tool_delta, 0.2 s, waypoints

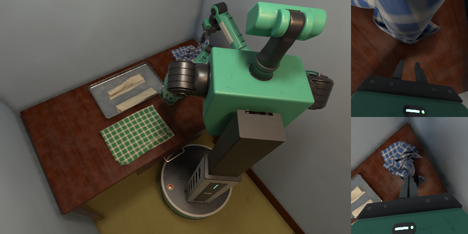R 288 947 1137, -10 98 15, 98 7 18, 3. L 297 1135 976, 0 100 0, 99 0 -12, 30. Base. Camera 1996, 8 87 49, 100 -9 0

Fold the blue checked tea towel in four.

R500500500500500500497 L518525507500500498500 B500500500
